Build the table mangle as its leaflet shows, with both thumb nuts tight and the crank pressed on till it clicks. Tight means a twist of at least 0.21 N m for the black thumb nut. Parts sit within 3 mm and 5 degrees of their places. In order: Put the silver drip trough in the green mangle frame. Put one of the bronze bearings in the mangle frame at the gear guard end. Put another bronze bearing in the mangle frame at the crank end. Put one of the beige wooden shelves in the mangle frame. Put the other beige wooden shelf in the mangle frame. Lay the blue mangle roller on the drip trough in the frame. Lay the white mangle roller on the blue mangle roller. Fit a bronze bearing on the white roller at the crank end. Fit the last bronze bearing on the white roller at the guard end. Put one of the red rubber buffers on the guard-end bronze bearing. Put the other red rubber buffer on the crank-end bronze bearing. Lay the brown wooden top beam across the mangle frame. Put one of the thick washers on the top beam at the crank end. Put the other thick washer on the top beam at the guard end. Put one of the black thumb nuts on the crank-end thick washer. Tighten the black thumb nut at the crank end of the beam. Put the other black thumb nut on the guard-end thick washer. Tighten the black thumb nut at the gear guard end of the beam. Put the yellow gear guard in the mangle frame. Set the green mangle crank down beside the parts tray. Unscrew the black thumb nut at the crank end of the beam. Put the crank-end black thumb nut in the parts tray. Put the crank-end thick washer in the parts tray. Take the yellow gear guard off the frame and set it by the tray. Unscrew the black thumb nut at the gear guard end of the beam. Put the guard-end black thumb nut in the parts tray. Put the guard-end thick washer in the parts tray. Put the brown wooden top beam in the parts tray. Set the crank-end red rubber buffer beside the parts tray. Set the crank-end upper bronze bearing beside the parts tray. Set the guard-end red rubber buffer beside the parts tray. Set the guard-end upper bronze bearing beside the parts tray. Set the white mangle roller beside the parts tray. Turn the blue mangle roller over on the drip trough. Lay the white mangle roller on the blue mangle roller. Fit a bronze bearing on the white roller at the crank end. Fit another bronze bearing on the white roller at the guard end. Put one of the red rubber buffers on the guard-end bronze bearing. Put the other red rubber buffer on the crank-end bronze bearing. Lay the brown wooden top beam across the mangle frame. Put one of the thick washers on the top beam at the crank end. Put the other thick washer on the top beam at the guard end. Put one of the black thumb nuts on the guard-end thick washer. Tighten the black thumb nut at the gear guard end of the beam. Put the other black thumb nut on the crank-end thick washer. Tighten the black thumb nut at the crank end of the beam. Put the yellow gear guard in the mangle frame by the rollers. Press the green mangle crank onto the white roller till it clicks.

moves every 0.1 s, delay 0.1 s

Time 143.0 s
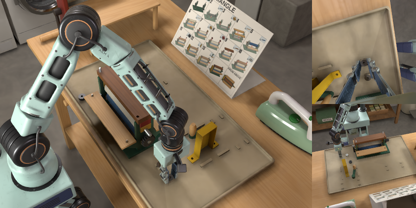C548 R509769412499600500418499443024e453634430

hold
R501499500
R501493500
R501486500
R500475500500496499500
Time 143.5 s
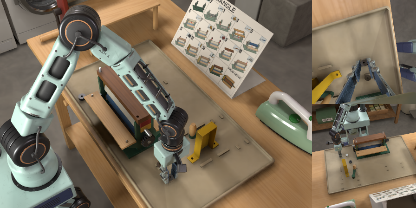C548 R509769412498600500418498443024e452633430

R498467502500491500500
R497466504500487500500
R496463507500484501500
R493461511500482501500
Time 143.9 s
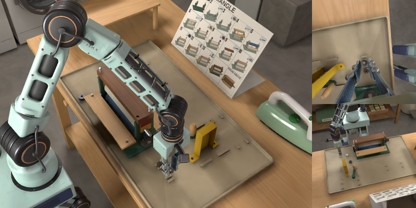C548 R508752413500600500429500429023e441626425

R492462516500482501500
R490465519500482501500
R489467522500482500500
R488468525500482500500
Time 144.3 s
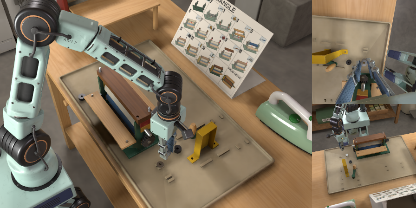C548 R504736421500600500451500413023e429620417

R487469527500482501500
R487470527500482501500
R487470526500482501500
R486470527500481501500
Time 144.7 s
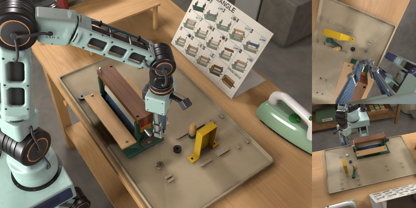C548 R498722433500600500476500403023e421617410

R487472527500482500500
R487478527500484500500
R488486524500486501500
R491500518500489501500
